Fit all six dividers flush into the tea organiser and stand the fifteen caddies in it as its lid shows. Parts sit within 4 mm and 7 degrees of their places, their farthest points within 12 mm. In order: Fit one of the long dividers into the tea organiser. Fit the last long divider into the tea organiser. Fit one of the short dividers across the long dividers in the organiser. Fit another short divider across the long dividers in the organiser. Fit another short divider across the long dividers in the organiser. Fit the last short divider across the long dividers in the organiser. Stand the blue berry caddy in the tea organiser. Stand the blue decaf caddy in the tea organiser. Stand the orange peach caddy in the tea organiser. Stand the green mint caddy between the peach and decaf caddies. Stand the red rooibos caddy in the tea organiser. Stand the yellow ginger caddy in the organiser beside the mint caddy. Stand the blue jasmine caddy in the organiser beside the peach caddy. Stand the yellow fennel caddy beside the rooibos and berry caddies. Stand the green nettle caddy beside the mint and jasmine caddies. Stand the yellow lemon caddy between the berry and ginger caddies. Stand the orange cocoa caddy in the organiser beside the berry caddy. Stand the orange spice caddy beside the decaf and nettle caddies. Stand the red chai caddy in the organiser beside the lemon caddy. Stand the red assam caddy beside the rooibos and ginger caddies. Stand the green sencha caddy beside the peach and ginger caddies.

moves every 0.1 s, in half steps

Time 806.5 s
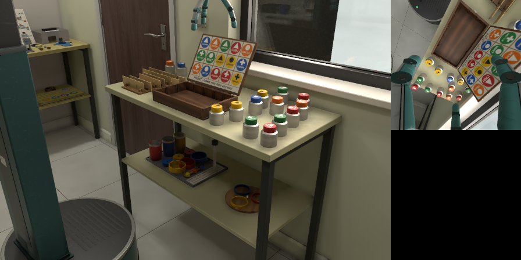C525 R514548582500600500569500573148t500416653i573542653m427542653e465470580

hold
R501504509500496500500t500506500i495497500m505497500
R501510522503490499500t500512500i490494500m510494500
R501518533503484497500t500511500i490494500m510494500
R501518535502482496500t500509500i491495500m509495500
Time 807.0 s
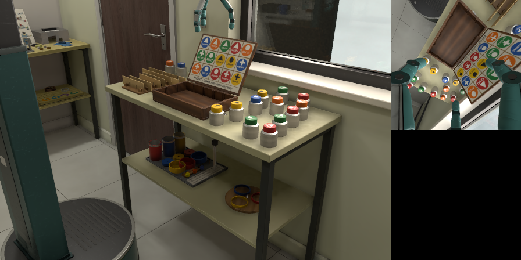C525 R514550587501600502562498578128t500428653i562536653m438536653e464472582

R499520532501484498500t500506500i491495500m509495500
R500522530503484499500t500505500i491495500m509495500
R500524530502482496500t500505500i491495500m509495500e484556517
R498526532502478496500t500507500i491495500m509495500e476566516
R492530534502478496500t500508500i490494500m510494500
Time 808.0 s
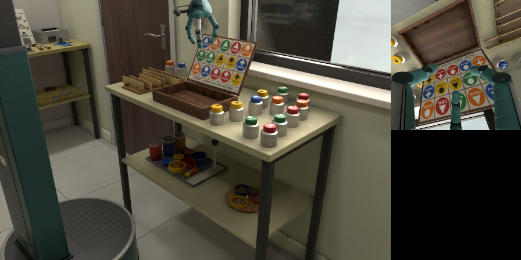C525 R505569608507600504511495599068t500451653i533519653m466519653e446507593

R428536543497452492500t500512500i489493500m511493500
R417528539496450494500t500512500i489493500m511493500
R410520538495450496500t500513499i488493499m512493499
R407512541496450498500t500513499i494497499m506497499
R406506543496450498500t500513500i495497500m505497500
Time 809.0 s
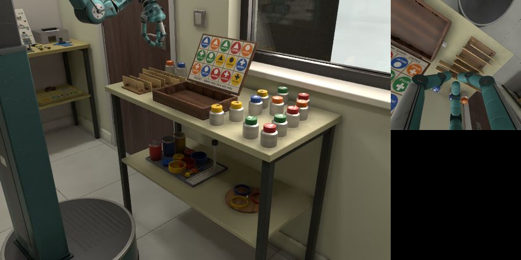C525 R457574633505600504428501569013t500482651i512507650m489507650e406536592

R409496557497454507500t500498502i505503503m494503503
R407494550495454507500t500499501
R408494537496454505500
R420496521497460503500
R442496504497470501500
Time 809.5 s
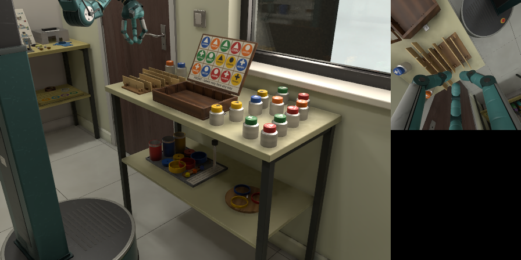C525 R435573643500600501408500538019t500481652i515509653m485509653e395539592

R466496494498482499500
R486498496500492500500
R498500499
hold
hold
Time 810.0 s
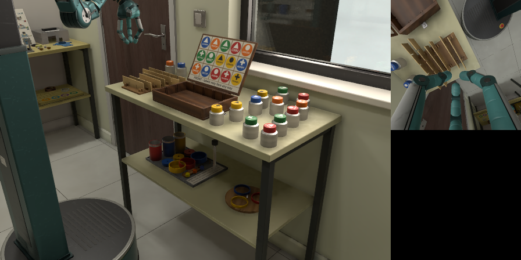C525 R431573642500600500405500530020t500481652i515509653m484509653e393540590

hold
B500500499
B500500489
B500500472
B500500454
R503500499 B500500445
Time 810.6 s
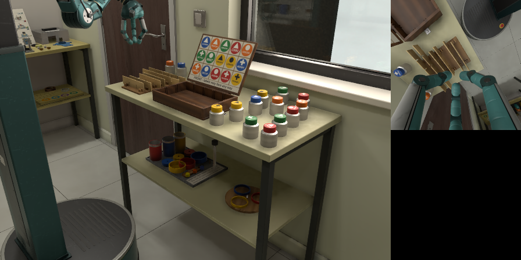C525 R436573639500600500406500535020t500481652i515509653m484509653e396540588

R503500497 B500500445
B500500455
B500500472
R497500503 B504500491
B515500501
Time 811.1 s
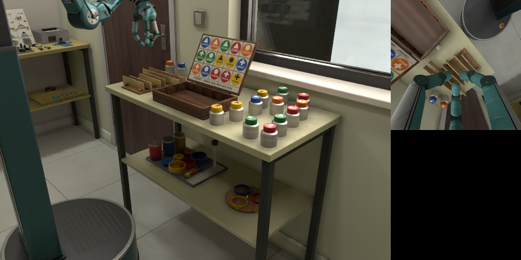C525 R450572627500600500413500549020t500481652i515509653m484509653e402540584

B531500503
B542500501
R511506506 B544500500
B535500500
B519500500
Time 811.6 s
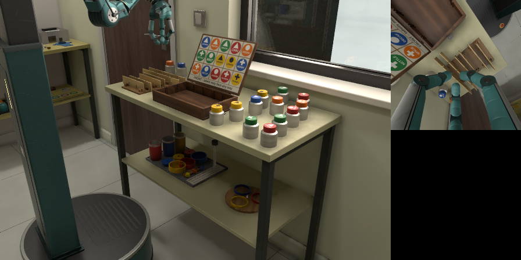C525 R465573638500600500413500549020t500481652i515509653m484509653e417540595

hold
hold
hold
hold
hold
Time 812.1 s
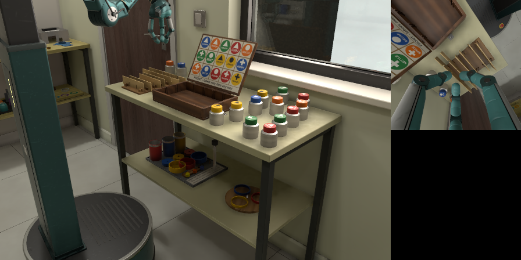C525 R465572639501600500413501549020t500481652i515509653m484509653e418540596

hold
hold
hold
hold
hold
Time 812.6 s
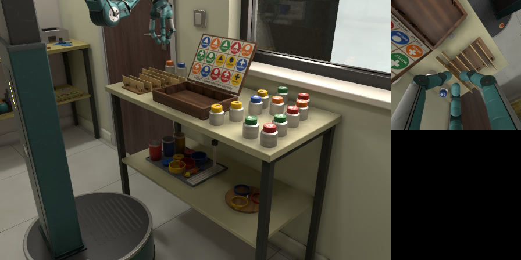C525 R466572639500600500413500549020t500481652i515509653m484509653e418540596

R504504503
R504512503e500510500
R500526500e500526500
R498540498e500540500
R498550498e498546498
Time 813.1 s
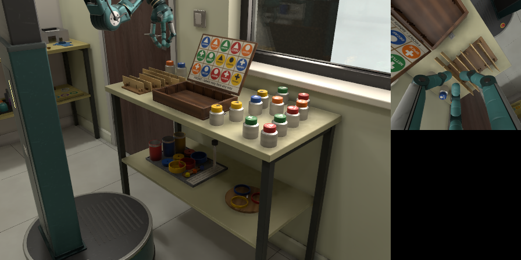C525 R466578639500600500413500549020t500481652i515509653m484509653e418545596

R500554500e498546498
R500548502e500544500
R500542502e500542500
R500538500e500542500
R500540498e500542500
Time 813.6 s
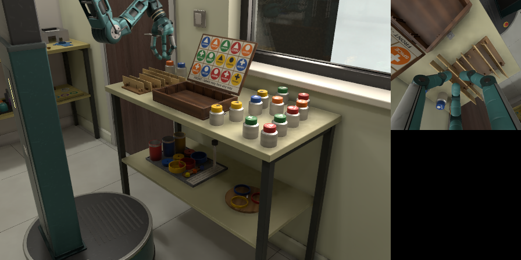C525 R466591639500600500413500549020t500481652i515509653m484509653e418556596

R500540498e500542500
R500534500e502540502
R500520502e503532505
hold
R500500500
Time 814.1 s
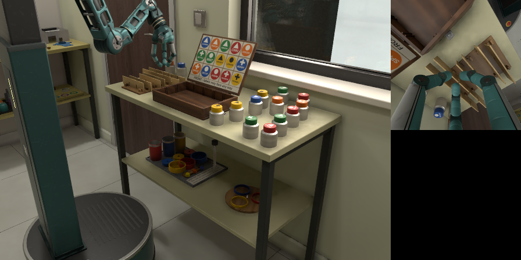C525 R466598639500600500413500549020t500481652i515509653m484509653e418565596

hold
hold
hold
R501512525500494500500t500501500
R502522553500488500500
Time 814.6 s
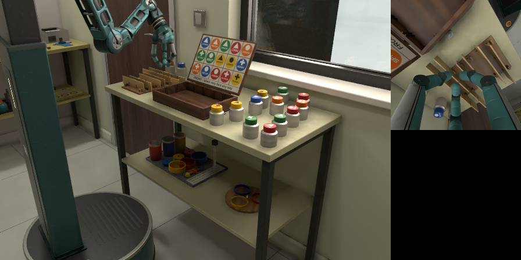C525 R466598641500600500412500548020t500481652i515509653m484509653e418565597

R501528578500482500500
R501532588500480500500
R502532584500480500500
R500530573502482500500
R500528553502486500500
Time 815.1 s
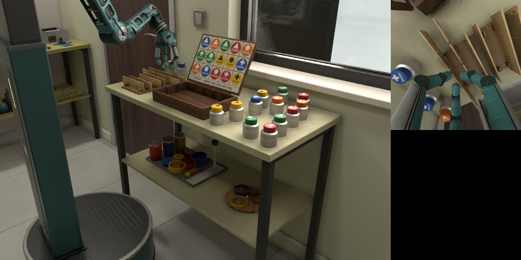C525 R466606662500600499405500532019t500482652i515509653m484509653e421559609

R501524535502492500500
R501514516
hold
hold
R500500500
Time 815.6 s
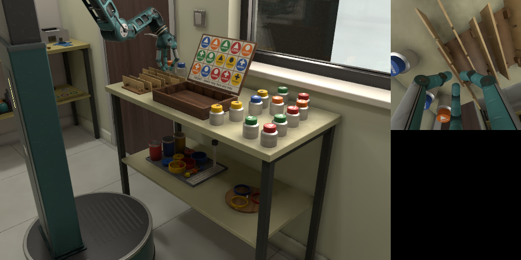C525 R466610667500600500404500529019t500482652i515509653m484509653e422557612

hold
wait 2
R500502498
R501506496500500498500
R500510498
R498514500
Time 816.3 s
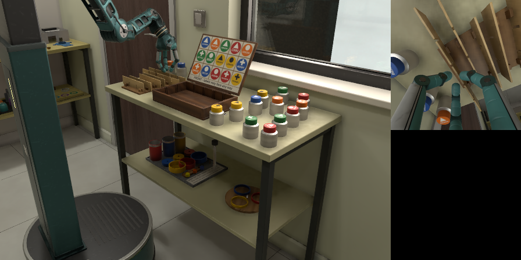C525 R466611666500600500404500529019t500482652i515509653m484509653e421557612

R498518500
R500520498
R500516500
R500508500
R500504500
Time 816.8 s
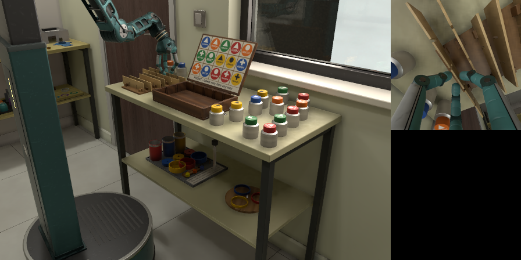C525 R466615666500600500404500529019t500482652i515509653m484509653e421557611

hold
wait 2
Rt500505500i495497500m505497500
R500502500
Rt500505500i495497500m505497500
Rt500505500i495497500m505497500
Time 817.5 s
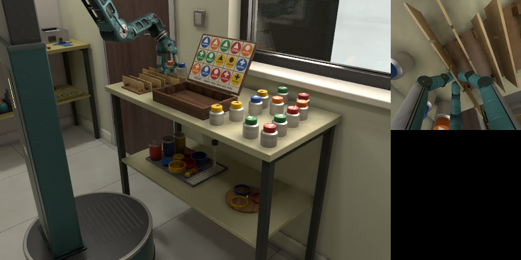C525 R466615666500600500404500529010t500487652i511506653m489507653e421557611

R498500500t500505500i499499500m505497500
Rt500500499m506497499
Rt500502499i496498498m503498498
R500500500t500509495i484491491m512493492
Rt500518490i475485482m522487483
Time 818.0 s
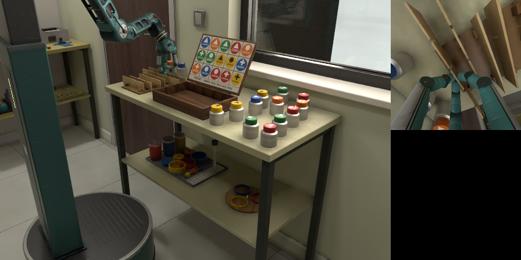C525 R466615666500600500404500529003t500491652i510506653m493504652e421558611

Rt500522486i469482475m528484476
Rt500520488m526485478
Rt500519488
R500498500i470483476
R500496500
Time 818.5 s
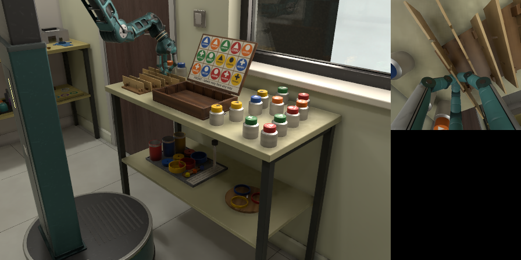C525 R466615666500600500404500529000t500494651i510506653m494503651e421558611

R500492500
R500486500
R500468500
R500448498
R501430496
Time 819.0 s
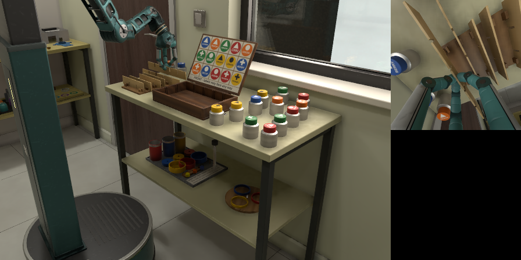C525 R466607666501600500404500529000t500494651i510506653m494503651e421557611

R501424486
R502442460
R508468430
R527492412
R545504405
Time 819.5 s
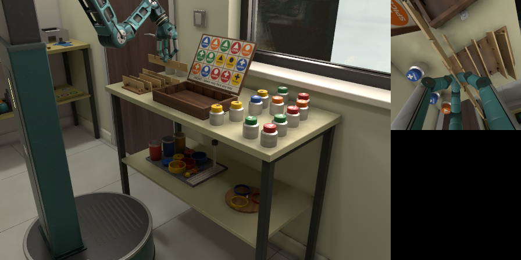C525 R470596651501600500404500529000t500494651i510506653m494503651e421561604

R556510403
R557510405
R559510406
R557508405
R557508405
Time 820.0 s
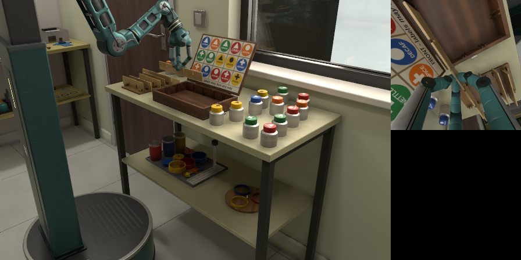C525 R485599625500600501404500529000t500494651i510506653m494503651e423566590

R557510405
R559510406
R557510407
R551510414
R546510423
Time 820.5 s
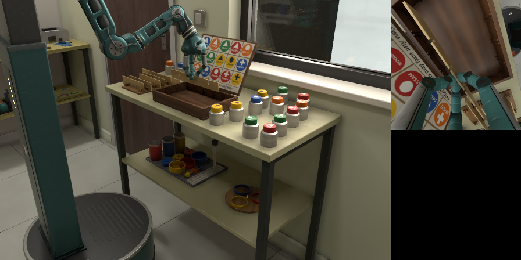C525 R500602601500600501404500529000t500494651i510506653m494503651e426567581

R535512444
R523514464
R509510483
R503504494
hold
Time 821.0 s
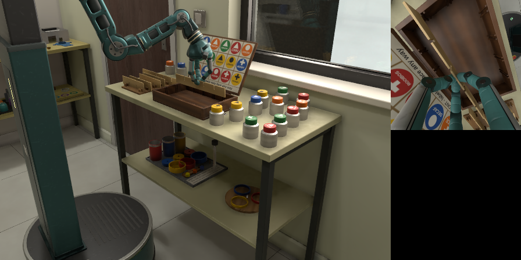C525 R504604594500600500404500529000t500494651i510506653m494503651e428566578

hold
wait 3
R500504500495500505500
R500506500492502509500
R500506500493502505500
R500506500
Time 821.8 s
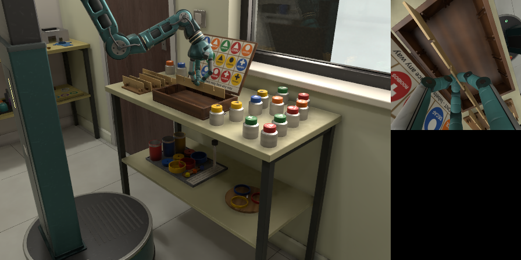C525 R504605594497600496405498530000t500494651i510506653m494503651e430566580

hold
R500504500
R498506500
R498506500
hold
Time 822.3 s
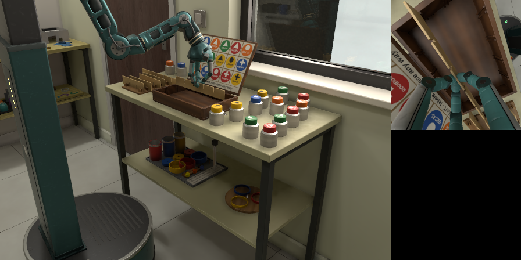C525 R504607594497600496405498530000t500494651i510506653m494503651e429566579

R500502498
R502500500
R502500500
R502500502
R500502502
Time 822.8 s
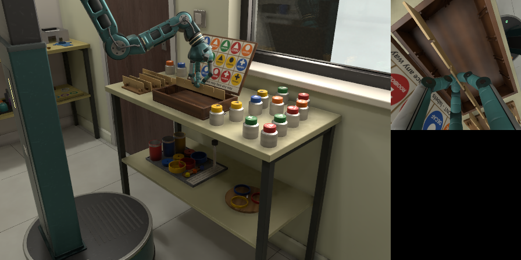C525 R504607594497600496405498530000t500494651i510506653m494503651e429566579

hold
R498500500
R498500498
R498502498
R500504500
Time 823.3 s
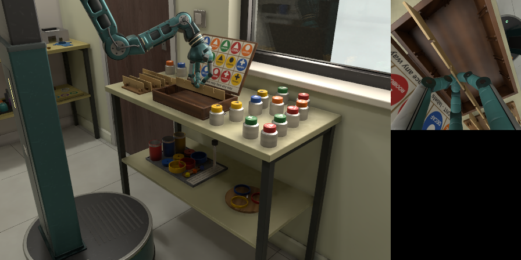C525 R504607594497600496405499530000t500494651i510506653m494503651e429566579

R502506500
R502506500
R500506500
hold
hold
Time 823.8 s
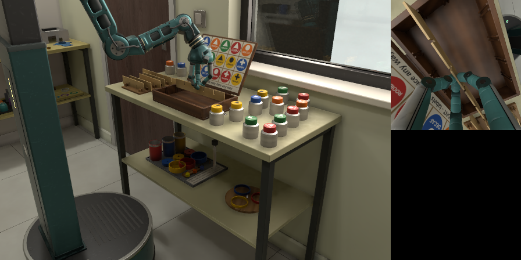C525 R504609594497600496405498530000t500494651i510506653m494503651e429566579

hold
R500504500
R500512500
R498522500500500502500
R498528500
R500524500
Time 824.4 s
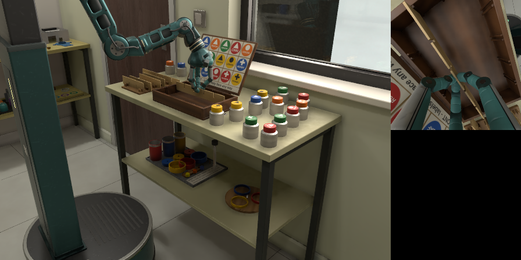C525 R504613594496600496405498530000t500494651i510506653m494503651e428566579

R500520500
R500512500
R500506500
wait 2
Rt500516489i473484479m523487481
R500500500t500505495i485491489m511494491
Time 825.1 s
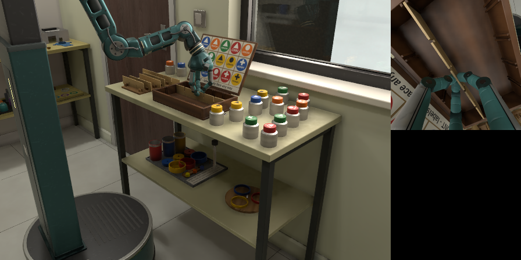C525 R504616594496600496405498530000t500494650i510506653m494503651e428566579

Rt500493500i500500497m496503499
Rt500488502i506504499m490506501
Rt500488503i507504500m489506502
R498496502m490506502
R491476513t500498501i502501501m496502501
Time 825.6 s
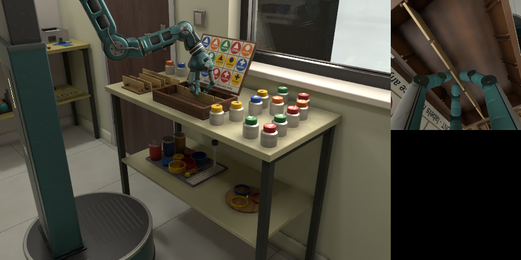C525 R504616594496600496405498530021t500481652i516509652m484509652e428566579

R483460525t500501500m500500501
R471464543
R458478559498500502500
R449490576497500504500
R445496583
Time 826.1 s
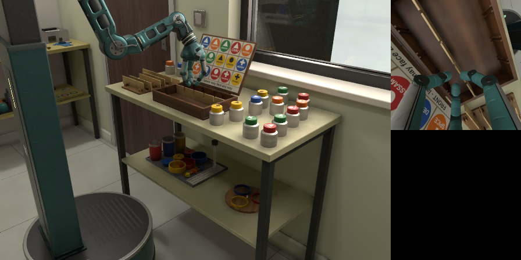C525 R497609604496600495405498530021t500482652i516509652m484509653e425567583

R442498587499500504500
R440498588499500504500
R440500590497500504500
R442500588
R442498588499500504500
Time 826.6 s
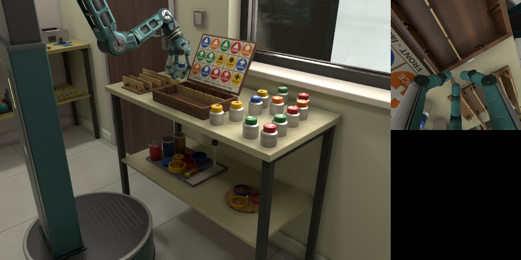C525 R479608630494600493405496530021t500482652i516509652m484509653e423565592

R442498588499500504500
R440498588499500504500
R440498586499500504500
R446498579499498504500
R454502570
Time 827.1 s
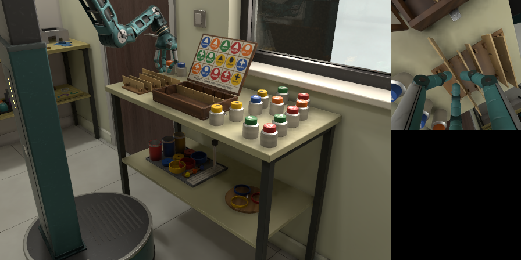C525 R464608653491599491405494529021t500482652i516509652m484509653e421560606

R465506554500500502500
R477510536
R488508518
hold
hold
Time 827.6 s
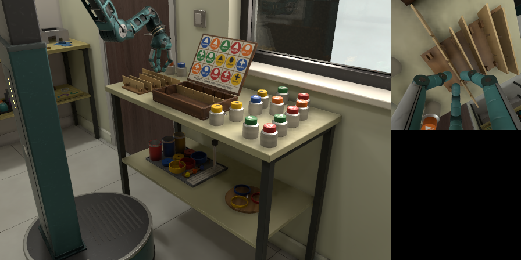C525 R458609662490599491405494529021t500482652i516509652m484509653e420557612

hold
R500500500
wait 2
R505502493
R511502488
R510504490
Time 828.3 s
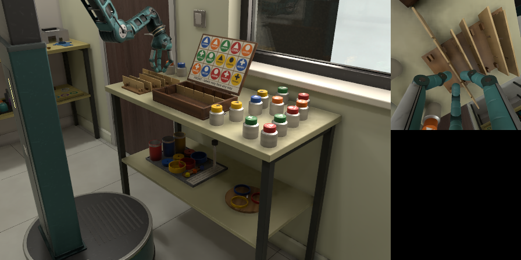C525 R459610660490599491405493529021t500482652i516509652m484509653e421558611

R505504497
R500508500
R500514502
R500524502
R500528500
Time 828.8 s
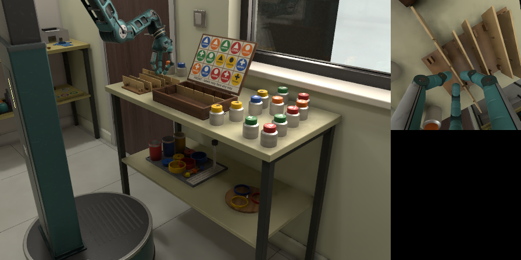C525 R460612660490599491405493529021t500482652i516509652m484509653e421558611

R500522500
R500512500
R500504500500500500500
hold
hold
Rt500505500i496498500m505497499
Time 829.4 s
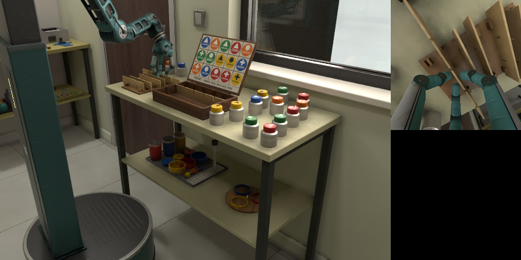C525 R460616660490599491405493529020t500482652i516509652m484509653e421558611

R500502500
Rt500505500i496497500m505497500
Rt500505500i495497500m504498500
Rt500505500m504498500
R498500498t500505500i495497500m505497500
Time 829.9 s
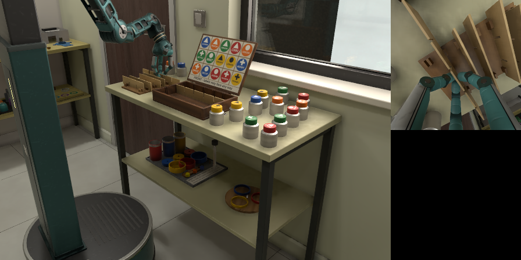C525 R460617660490599491405493529006t500490653i511506653m490506653e421558611

Rt500499500i500500499m505497500
Rm505497500
R500500500t500509496i487492493m511494493
Rt500519490i476486485m520488484
Rt500521488i472484481m524486480
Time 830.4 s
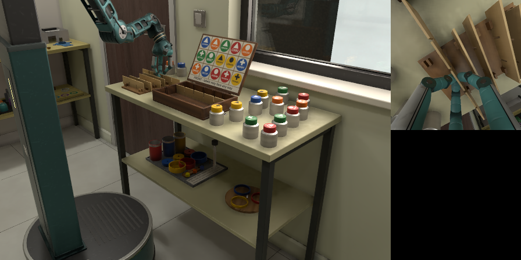C525 R459617660490599491405493529000t500493651i510506653m494504652e421558610

Rt500515491i477487485m519489485
R500498500i477487484m520489484
R500496500t500515491i476486484m520488484
R500492500i476486483
R500486500t500516490m521488483
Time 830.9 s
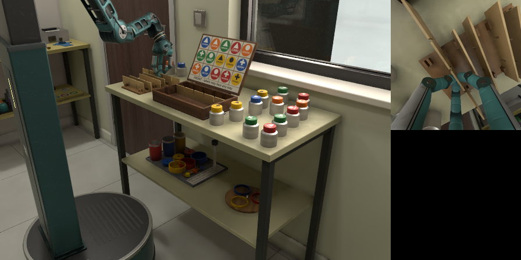C525 R459616660490599491405493529000t500494651i510506653m494504652e421558610

R500470500i475486482m522487483
R501452496i474485481m522487482
R507438483t500518489i473484480m524486481
R515438466t500520487i471483477m526485478
R525456448502500498500i470483476m526485477
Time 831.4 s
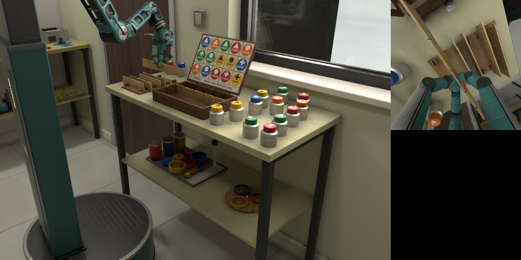C525 R462602655491599491405493529000t500494651i510506653m494503652e421559609

R532478431
R537494416503500496500i470483477
R543502406503500496500
R544504401503500496500
R544504401503500496500
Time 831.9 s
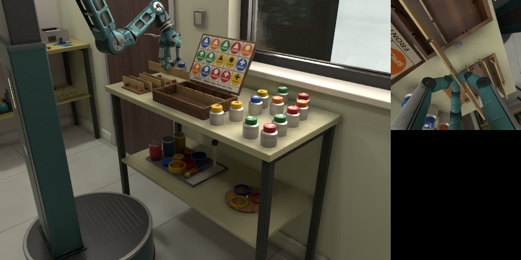C525 R472601632493600494404495529000t500494651i510506653m494503652e420565594

R544504403503500496500
R544506403503500496500
R544504403501500494500
R544504401501500494500
R544504401503500494500
